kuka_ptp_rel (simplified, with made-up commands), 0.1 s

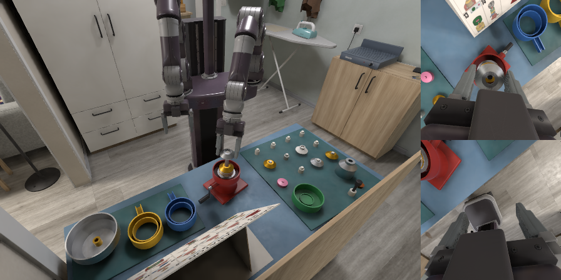R joints 12 -10 32 130 0 20 0, 310 -245 211, 14 -3 -99, -21 -98 0, 94. L joints -33 27 24 85 -1 19 1, 497 -99 203, 35 -22 -91, -55 -83 0, 57. Torso joints 701. Base. Camera 1025 -316 740, -74 21 -64, 29 96 -1

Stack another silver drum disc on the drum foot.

L: PTP_REL {A1 0.05, A2 0.66, A3 0.41, A4 -0.14, A5 0.04, A6 -0.92, A7 -0.08}
L: GRIP(53.2)
